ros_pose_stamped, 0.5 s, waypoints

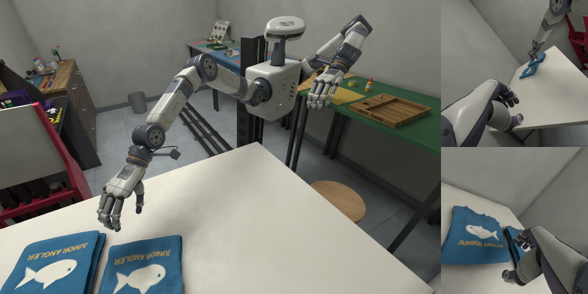R 269 -938 897, 15 -30 -94, 41 -85 34, 64, tips 15 9 124, 21 88 125, 4 88 125, -12 88 121, -28 92 108. L 407 -286 1035, 4 -42 -91, -8 90 -42, 22, tips 15 -28 124, 21 -66 125, 4 -65 125, -13 -67 121, -28 -68 109. Base. Camera 706 -973 1362, -62 53 -58, 67 74 -5
right_pose: {position: {x: 0.2692, y: -0.9381, z: 0.8973}, orientation: {x: 0.960, y: 0.222, z: 0.039, w: 0.167}}
right_gripper: {position: 0.0636}
right_thumb: {thumb_x: 0.0153, thumb_y: 0.0092, thumb_z: 0.1244}
right_index: {index_x: 0.0209, index_y: 0.0876, index_z: 0.1255}
right_middle: {middle_x: 0.0044, middle_y: 0.0880, middle_z: 0.1251}
right_ring: {ring_x: -0.0123, ring_y: 0.0884, ring_z: 0.1215}
right_little: {little_x: -0.0277, little_y: 0.0922, little_z: 0.1081}
left_pose: {position: {x: 0.4071, y: -0.2856, z: 1.0352}, orientation: {x: -0.043, y: 0.975, z: -0.216, w: 0.010}}
left_gripper: {position: 0.0224}
left_thumb: {thumb_x: 0.0151, thumb_y: -0.0281, thumb_z: 0.1243}
left_index: {index_x: 0.0212, index_y: -0.0655, index_z: 0.1252}
left_middle: {middle_x: 0.0044, middle_y: -0.0655, middle_z: 0.1250}
left_ring: {ring_x: -0.0127, ring_y: -0.0665, ring_z: 0.1213}
left_little: {little_x: -0.0276, little_y: -0.0680, little_z: 0.1094}
base: {forward: 0.0000, left: 0.0000, turn_left: 0.000}

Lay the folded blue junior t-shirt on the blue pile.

right_pose: {position: {x: 0.2714, y: -0.9449, z: 0.8764}, orientation: {x: 0.946, y: 0.236, z: 0.055, w: 0.213}}
right_gripper: {position: 0.0467}
right_thumb: {thumb_x: 0.0153, thumb_y: 0.0185, thumb_z: 0.1240}
right_index: {index_x: 0.0210, index_y: 0.0767, index_z: 0.1254}
right_middle: {middle_x: 0.0039, middle_y: 0.0781, middle_z: 0.1251}
right_ring: {ring_x: -0.0123, ring_y: 0.0755, ring_z: 0.1215}
right_little: {little_x: -0.0276, little_y: 0.0782, little_z: 0.1088}
left_pose: {position: {x: 0.4073, y: -0.2854, z: 1.0353}, orientation: {x: -0.043, y: 0.975, z: -0.216, w: 0.010}}
left_gripper: {position: 0.0229}
left_thumb: {thumb_x: 0.0152, thumb_y: -0.0275, thumb_z: 0.1245}
left_index: {index_x: 0.0212, index_y: -0.0661, index_z: 0.1256}
left_ring: {ring_x: -0.0126, ring_y: -0.0666, ring_z: 0.1213}
left_little: {little_x: -0.0275, little_y: -0.0675, little_z: 0.1094}
